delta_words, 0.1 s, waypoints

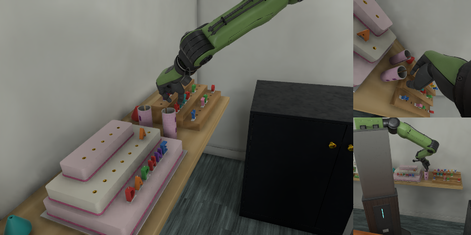R -23 340 737, 16 93 34, -89 -1 47, 11, tips 15 29 124, 15 65 126, 6 44 74, -10 40 66. Base. Camera 478, -2 48 88, 100 4 0

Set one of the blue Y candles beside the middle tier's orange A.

R right 36 down 20 away 40 tipaway 0 open 1t500500500i500500500m500500500r500500500 B500500500
